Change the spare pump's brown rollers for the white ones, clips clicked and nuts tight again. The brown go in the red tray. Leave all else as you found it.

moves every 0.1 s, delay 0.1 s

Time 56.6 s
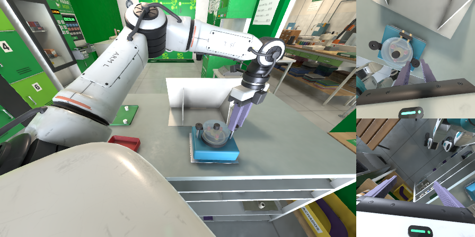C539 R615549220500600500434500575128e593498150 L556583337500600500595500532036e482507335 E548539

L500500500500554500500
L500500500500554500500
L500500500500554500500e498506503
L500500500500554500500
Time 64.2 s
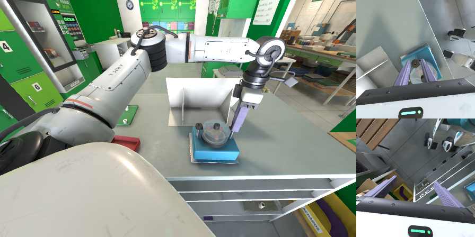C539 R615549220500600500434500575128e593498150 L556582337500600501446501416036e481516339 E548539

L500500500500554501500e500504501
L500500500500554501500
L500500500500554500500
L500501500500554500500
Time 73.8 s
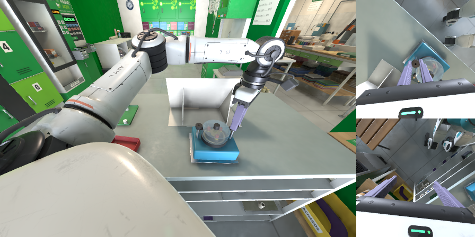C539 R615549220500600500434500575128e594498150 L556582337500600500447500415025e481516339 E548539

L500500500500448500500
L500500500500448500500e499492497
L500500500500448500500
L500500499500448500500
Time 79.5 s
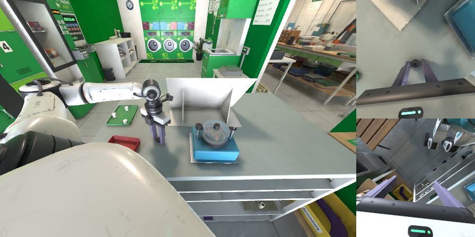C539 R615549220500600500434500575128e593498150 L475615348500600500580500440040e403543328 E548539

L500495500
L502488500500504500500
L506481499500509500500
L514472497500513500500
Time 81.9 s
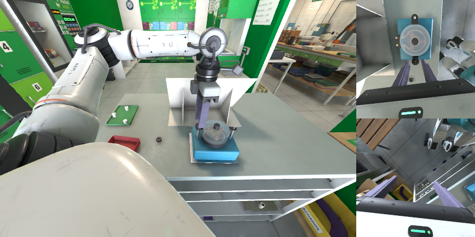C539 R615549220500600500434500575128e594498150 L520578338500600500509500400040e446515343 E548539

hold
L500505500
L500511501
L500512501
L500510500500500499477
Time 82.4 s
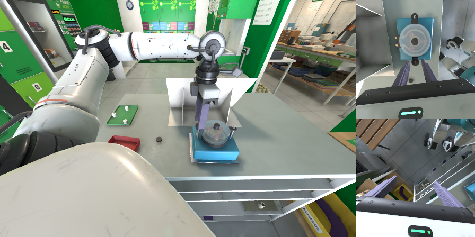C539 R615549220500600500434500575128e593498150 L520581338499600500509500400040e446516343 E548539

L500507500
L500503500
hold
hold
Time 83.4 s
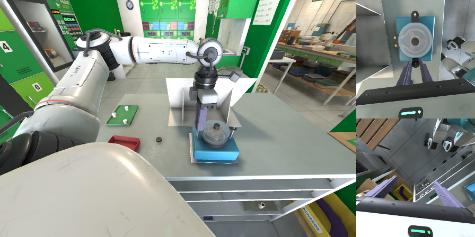C539 R615549220500600500434500575128e594498150 L520583338500600500513500401026e445516343 E548539

L500500500500450500500
L500500500500450500500
L500500500500450500500e500494498
L500500500500450500500
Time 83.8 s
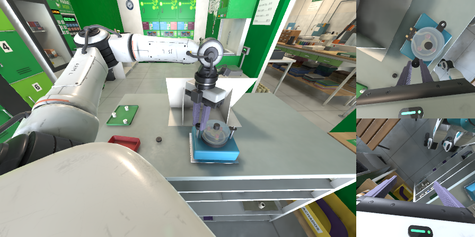C539 R615549220500600500434500575128e593498150 L520583338500600501578500437026e445514342 E548539

L500500500499450500500
L500500500500449500500e500494498
L500500500500449500500
L500500500500450500500
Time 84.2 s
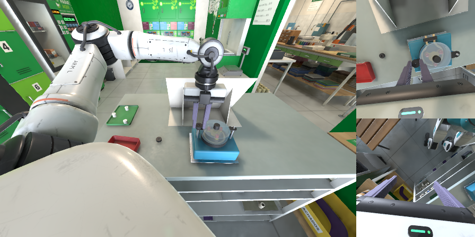C539 R615549220500600500434500575128e593498150 L520583338500600500600500509026e446512342 E548539

L500500500500450500500e499493497
L500500500500450500500
L500500500500450500500
L500500500500454500510
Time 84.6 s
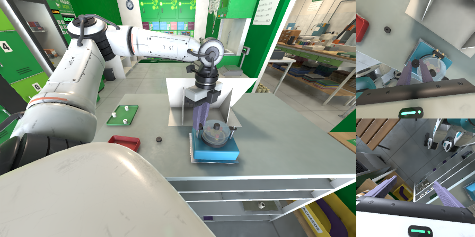C539 R615549220500600500434500575128e593498150 L520583338500600500566500575026e446509341 E548539

L500500500500474500500
L500501500500499500500
L500500500500525500500e499502501
L500500500500545500500
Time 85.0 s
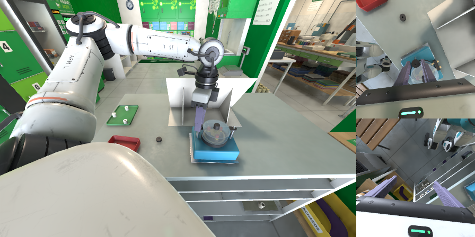C539 R615549220500600500434500575128e593498150 L520583338500600500546500589036e446509341 E548539

L500500500500553500500e499505502
L500500500500554500500
L500500500500554500500
L500501500500554500500e498505502
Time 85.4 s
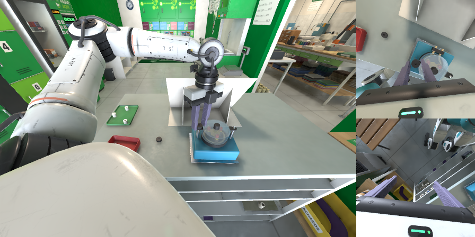C539 R615549220500600500434500575128e593498150 L520583338500600500596500529036e446512342 E548539

L500500500500554499500
L500500500500554500500
L500500500500554500500
L500500500500554500500e500503501
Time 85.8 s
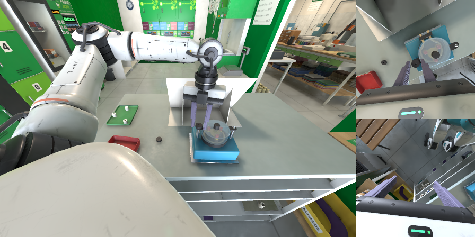C539 R615549220500600500434500575128e593498150 L520583338500600500586500450036e446515343 E548539

L499500500500554500500
L500500500500554500500
L500500500500554500500
L500500500500553500500e500503501
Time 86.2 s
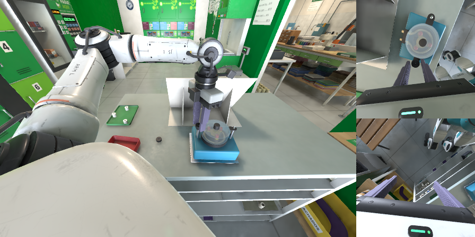C539 R615549220500600500434500575128e593498150 L520583338500600500522500402036e445517343 E548539

L500500500500553500500
L500500500500554500500
L500500500500554500500e500503501
L500500500500554500500
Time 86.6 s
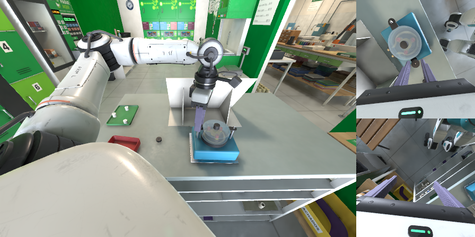C539 R615549220500600500434500575128e593498150 L520583338500600500443500418036e445518344 E548539

L500500500500554500500
L500500500500554500500
L500500500500554500500e500501500
L500500500500554500500
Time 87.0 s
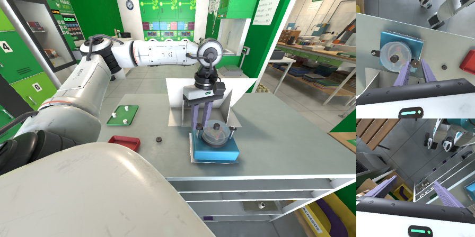C539 R615550220500600500434500575128e594499150 L520583338500600500401500486036e445520344 E548539

L500500500500554500500
L500500500500554500500
L500500500501554500500e501503501
L500500500501554500500
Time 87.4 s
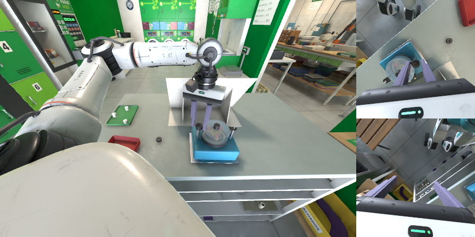C539 R615549220500600500434500575128e593498150 L520583338501600500423501563036e445522345 E548539

L500500500500554501500
L500501500500549501481e502500500
L500500500500528500500
L500499500500502500500
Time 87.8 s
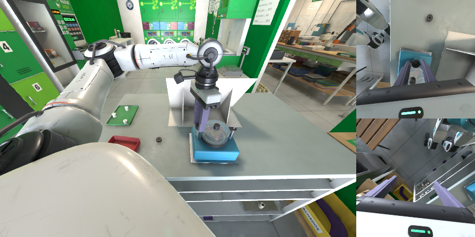C539 R615550220500600500434500575128e593498150 L520583338500600500486500599036e446522345 E548539

L500500500500475500500
L501500500500455500500
L500500500500447500500
L500500500500446500500e499496499
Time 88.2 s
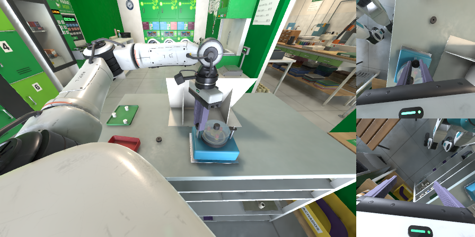C539 R615549220500600500434500575128e594498150 L520583338500600500444500583027e446522345 E548539

L500500500500446500500
L500500500500446500500
L500500500500446500500e499493498
L500500500500446500500
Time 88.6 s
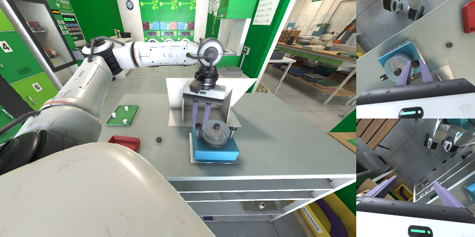C539 R615549220500600500434500575128e593498150 L520583338500600500401500515027e446520344 E548539

L500500500500446500500
L500500500500446500500
L500500500500446500500
L500500500500446500500e499493498
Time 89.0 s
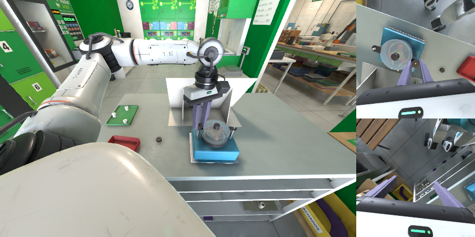C539 R615549220500600500434500575128e593498150 L520583338500600500422500438027e446519344 E548539

L500500500500446500500
L499500500500446500500
L499500500500446500500
L499500500500446500500e499494498
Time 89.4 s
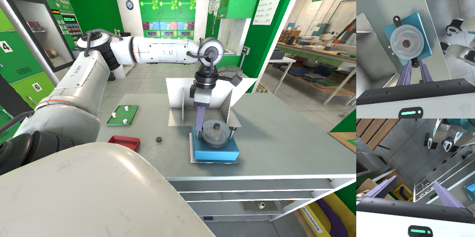C539 R615549220500600500434500575128e593498150 L520583338500600500492500400027e445517343 E548539

L499500500500446500500
L499500500500446500500
L499500500500446500500
L499500499500446500500e500494498
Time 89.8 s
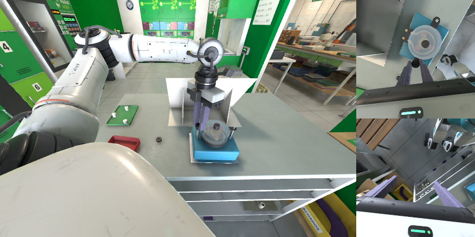C539 R615549220500600500434500575128e593498150 L520583338500600500568500427027e445515343 E548539

L500500499500446500500
L500500499500446500500
L500500499500446500500e500493497
L500500499500446500500
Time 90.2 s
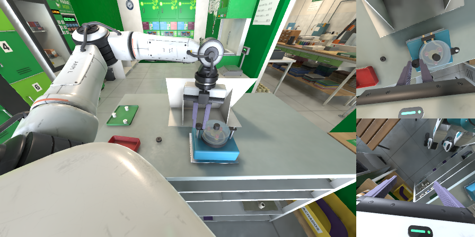C539 R615550220500600500434500575128e594499150 L520583338500600500600500500027e446512342 E548539

L500500499500446500500
L500500499500446500500e500492497
L500500499500446500500
L500500499500450500500
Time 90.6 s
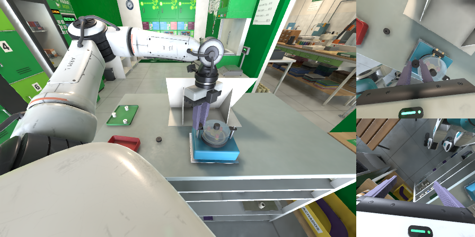C539 R615549220500600500434500575128e594498150 L520583338500600500567500574027e446509340 E548539

L500500499500469500500
hold
hold
L500500500500500500500
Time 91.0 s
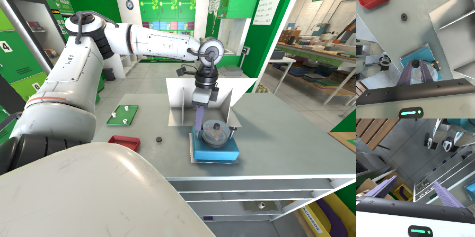C539 R615549220500600500434500575128e593498150 L520583338500600500535500594027e446508340 E548539

hold
L500500500500501500510
L500500500500503500500
L500500500500509500500
L500500500500527500500
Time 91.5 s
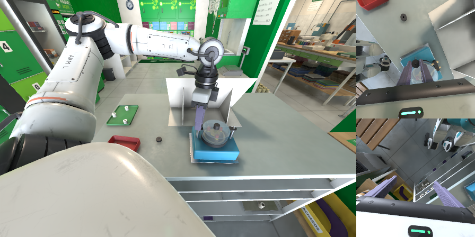C539 R615549220500600500434500575128e593498150 L520583338500600500541500591028e446508340 E548539

L501500500500545500500e500504502
L501500500500553500500
L500500500500554500500
L500500500500554500500e498505502
